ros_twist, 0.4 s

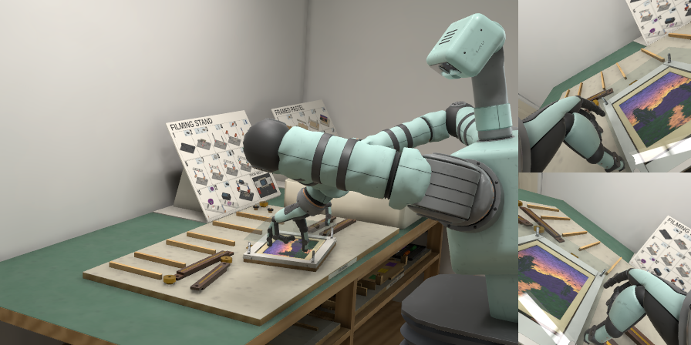R 547 -225 71, -4 25 -97, 99 12 -1, 42, tips 7 1 104, 16 82 105, 5 29 79. L 497 -3 72, 5 -22 -97, -95 -30 2, 41, tips 6 -1 104, 15 -81 105, 4 -29 78. Base. Camera -218 1398 560, 48 -85 -20, -86 -50 4

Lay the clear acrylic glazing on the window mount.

right_twist: {linear: {x: -0.004, y: 0.004, z: -0.015}, angular: {x: 0.02, y: 0.02, z: 0.00}}
right_gripper: {position: 0.040}
right_thumb: {thumb_x: 0.000, thumb_y: 0.000, thumb_z: 0.000}
right_index: {index_x: 0.000, index_y: 0.000, index_z: 0.000}
right_middle: {middle_x: 0.000, middle_y: 0.000, middle_z: 0.000}
left_twist: {linear: {x: -0.001, y: 0.005, z: -0.014}, angular: {x: 0.00, y: 0.00, z: 0.00}}
left_gripper: {position: 0.039}
left_thumb: {thumb_x: 0.000, thumb_y: 0.000, thumb_z: 0.000}
left_index: {index_x: 0.000, index_y: 0.000, index_z: 0.000}
left_middle: {middle_x: 0.000, middle_y: 0.000, middle_z: 0.000}
cmd_vel: {linear: {x: 0.000, y: 0.000}, angular: {z: 0.000}}
